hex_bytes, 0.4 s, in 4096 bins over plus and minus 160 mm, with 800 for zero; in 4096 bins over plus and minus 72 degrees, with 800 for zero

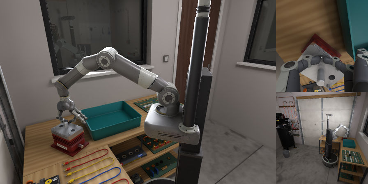R -493 600 977, 0 100 0, 99 0 15, 6, tips 0 -17 159, 30 114 166, 0 13 160, -30 113 166. Base. Camera 753, 0 35 94, 100 0 0

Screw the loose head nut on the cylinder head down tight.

8077F88037FB8023BAFFF8008497F48008847998007CD7F380087979F800800800
